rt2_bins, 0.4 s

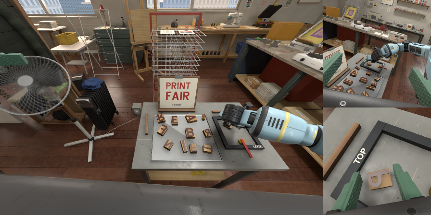R 522 -370 54, 44 -49 -75, -74 -67 1, 52. L 275 291 456, 36 -93 -7, -93 -36 -1, 110. Base. Camera 123 5 543, 71 4 -71, 6 -100 0

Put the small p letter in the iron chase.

0 129 128 123 128 128 128 120 128 128 128 128 128 128 0 128 128 128
